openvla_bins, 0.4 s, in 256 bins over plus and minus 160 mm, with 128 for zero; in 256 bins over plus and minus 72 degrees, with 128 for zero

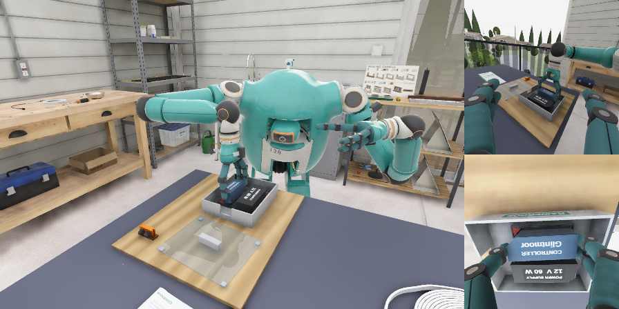R 5 102 821, 8 95 29, 49 -29 82, 97, tips 0 -58 146, 12 56 147, -12 57 147. L 280 -55 735, -99 11 -6, -10 -42 90, 126, tips 0 75 145, 12 -74 147, -12 -74 147. Camera 454, 0 -93 -37

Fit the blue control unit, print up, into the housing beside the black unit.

127 128 132 129 128 129 167 128 128 128 128 128 128 128 128 128 128 128 128 128 128 128 255 128 128 128 128 128 128 128 128 128
